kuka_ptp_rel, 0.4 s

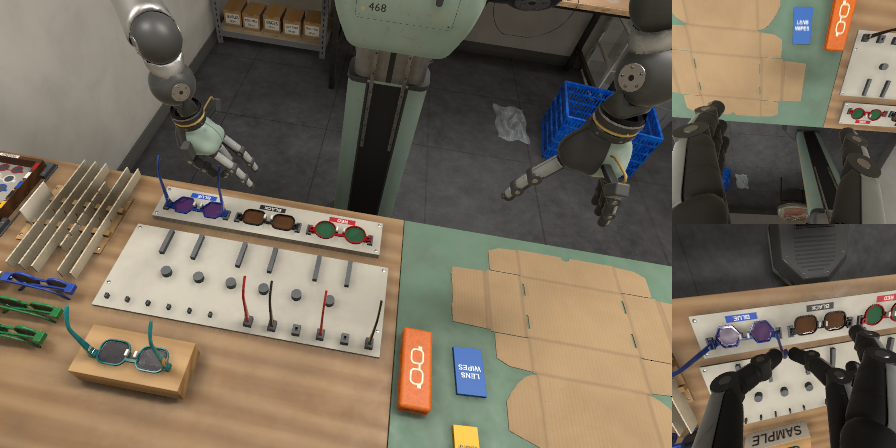R joints 106 73 -120 121 -72 7 48, 386 -341 148, -9 16 -98, 4 99 15, 6, tips 0 -11 143, 23 79 144, 0 12 146, -23 82 144. L joints 137 46 -131 113 -75 27 -121, 486 290 327, 0 0 -100, 0 -100 0, 126, tips 0 76 145, 23 -74 147, 0 -74 147, -23 -74 147. Torso joints 781. Base. Camera 991 -34 815, -61 -4 -79, -16 98 8

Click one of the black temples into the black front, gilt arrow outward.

R: PTP_REL {A1 0.24, A2 -1.35, A3 0.71, A4 -1.56, A5 -0.47, A6 1.17, A7 -0.08}
R: GRIP(11.9)
R: SET_thumb({thumb_x 0.0, thumb_y -2.7, thumb_z 2.1})
R: SET_index({index_x 0.0, index_y 16.0, index_z -9.7})
R: SET_middle({middle_x 0.0, middle_y 1.0, middle_z 0.1})
R: SET_ring({ring_x 0.0, ring_y 15.4, ring_z -10.2})
